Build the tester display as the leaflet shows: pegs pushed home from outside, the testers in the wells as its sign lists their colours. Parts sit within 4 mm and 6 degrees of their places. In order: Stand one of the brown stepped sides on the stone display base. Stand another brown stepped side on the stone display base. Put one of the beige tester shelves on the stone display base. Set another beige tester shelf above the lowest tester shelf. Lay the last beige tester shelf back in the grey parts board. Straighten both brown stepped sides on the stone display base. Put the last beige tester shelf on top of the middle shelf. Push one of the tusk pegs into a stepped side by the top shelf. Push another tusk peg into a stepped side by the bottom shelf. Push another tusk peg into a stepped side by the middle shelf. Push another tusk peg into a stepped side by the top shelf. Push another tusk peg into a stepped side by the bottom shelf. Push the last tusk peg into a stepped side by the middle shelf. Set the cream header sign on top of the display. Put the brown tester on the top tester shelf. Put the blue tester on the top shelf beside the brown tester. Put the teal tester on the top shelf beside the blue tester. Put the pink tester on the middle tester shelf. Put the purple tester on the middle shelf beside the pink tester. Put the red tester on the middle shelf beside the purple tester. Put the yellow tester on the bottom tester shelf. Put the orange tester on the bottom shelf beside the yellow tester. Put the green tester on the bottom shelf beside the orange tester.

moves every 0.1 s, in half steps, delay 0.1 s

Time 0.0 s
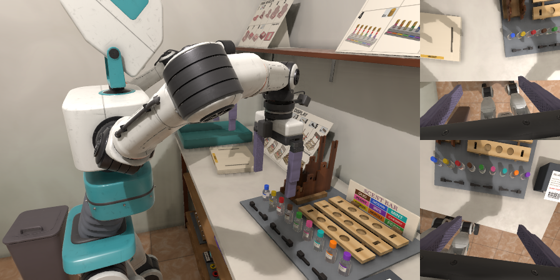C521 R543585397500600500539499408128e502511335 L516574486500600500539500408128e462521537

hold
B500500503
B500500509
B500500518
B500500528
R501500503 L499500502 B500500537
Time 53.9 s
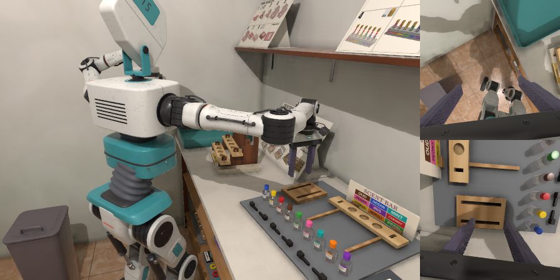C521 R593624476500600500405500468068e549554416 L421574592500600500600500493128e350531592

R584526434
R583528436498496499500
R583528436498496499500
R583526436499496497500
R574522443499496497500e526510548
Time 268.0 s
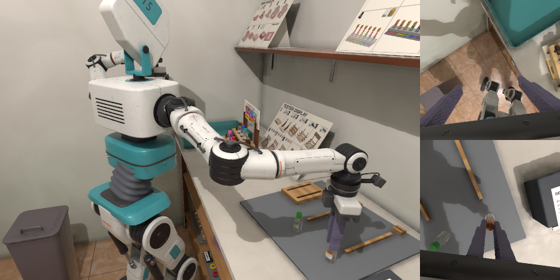C521 R588634394500600500487500401017e514564384 L429574592500600500599500485128e357528596

R498462504e498500499
R491436520e496496498
R482418541e499484497
R471414557e497462494
R460422569499498502500e490440490
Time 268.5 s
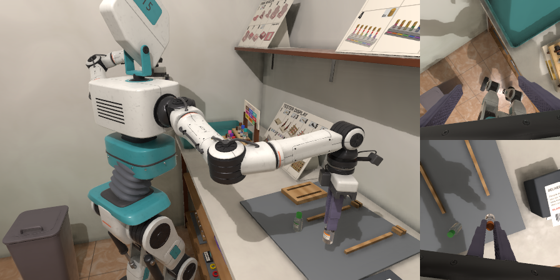C521 R586619400501600500487500401017e513563383 L430574592500600500599500485128e358528596

R445442580501494503500e482452488
R434464584502492501500e475464491
R427478588502492501500e477474492
R423484588
R422488589503496504500
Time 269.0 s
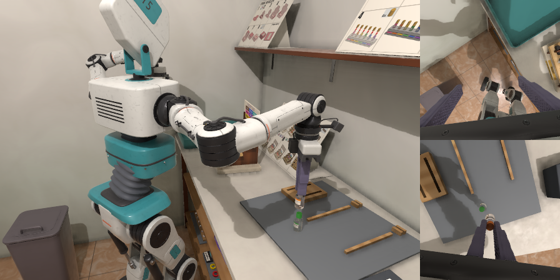C521 R569606422501600499492499400017e508551381 L429574592500600500599500485128e357527596

R422488589503496504500
R422486589502496501500e511478506
R422486589502496501500
R422488589503494504500
R423488590
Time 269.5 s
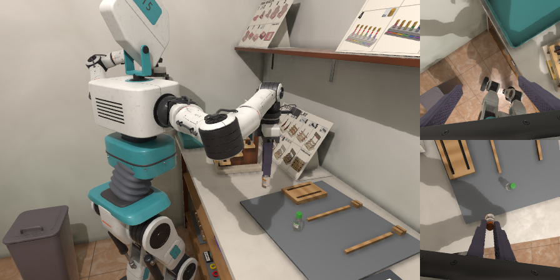C521 R547602446501600499496499400017e510547382 L429574592500600500599500485128e358528596

R427486592503496504500
R431484597501496503500
R440484602501494503500
R449486607
R459486612504496502500
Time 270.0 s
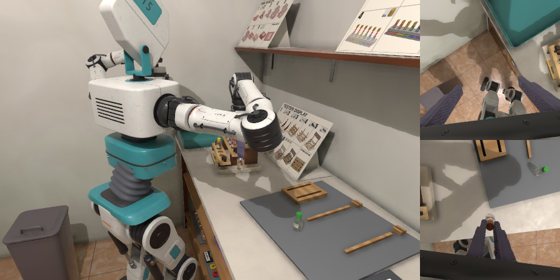C521 R530598472501600499501499400017e534549397 L429574592500600500599500485128e358528596

R472486614504494502500e595524656
R484484617e568510655
R491484618502496501500e543488639 Le500504500
R491486616e523466622
R493484617503496499500e509450609
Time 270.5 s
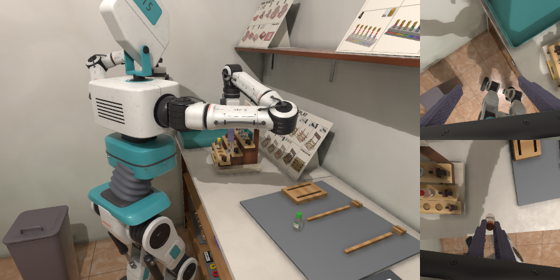C521 R524594503500600499505499400017e557553439 L430574592500600500599500485128e358528596

R493484617503494499500e499444598
R496484616503494499500e490456597
R496486616503496499500e483470598
R493492617503496499500e477478597
R491512613503494499500
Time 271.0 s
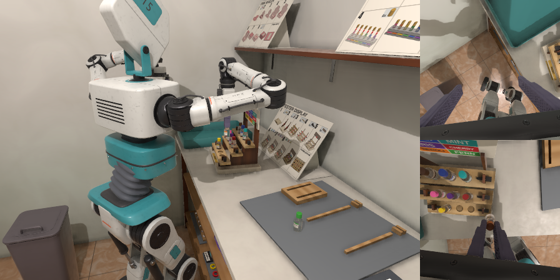C521 R522590535500600498508498400017e556541469 L430574592500600500599500485128e358528596

R488536605504494500500
R487566586504494500500
R484590567
R484602550502496501500
R486598538502496501500
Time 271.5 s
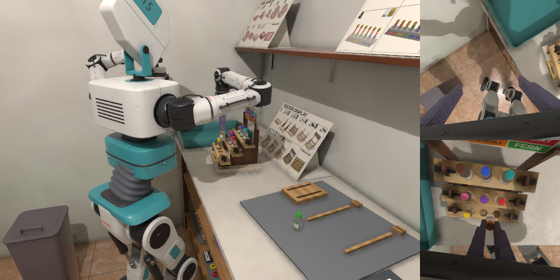C521 R517606559500600499513499401017e549545491 L430574592500600500599500485128e358528596

R493574521
R498548508
R502524501502498501500
hold
hold
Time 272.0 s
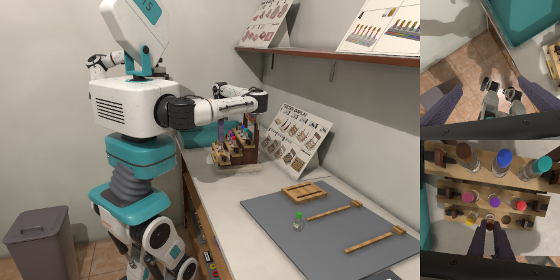C521 R516620563500600500515500401017e547554495 L430574592500600500599500485128e358528596

hold
R500502500
R498506499
R498510499
R500512500
R500512500
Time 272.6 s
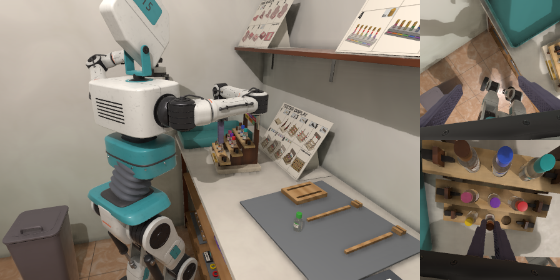C521 R516622562500600500515500401017e547555495 L429574592500600500599500485128e357528596

R500510500
R500510500
R500512500
R500500500
hold
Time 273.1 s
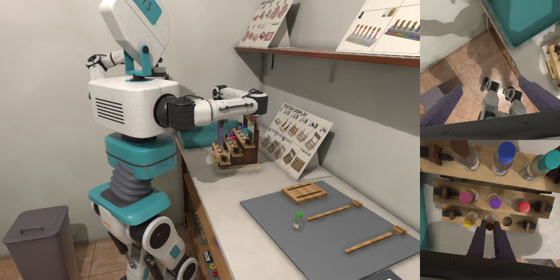C521 R516624563500600500515500401017e547556495 L429574591500600500599500485128e358528596

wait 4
R500500500500500500515
R500500500500500500513
hold
hold
hold
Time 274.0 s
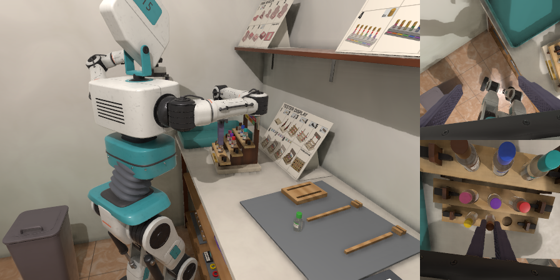C521 R516624563500600500515500401028e547556495 L429574592500600500599500485128e358528596

hold
hold
R500484500
R499462497
R497454469
R494462428
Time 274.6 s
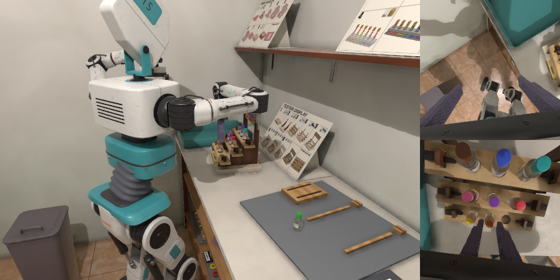C521 R516620562500600500515500401030e547554494 L430574592500600500599500485128e358528596

R494474401
R495480392500502500500
R503488390
R515494390497500501510
R529500393497500501500
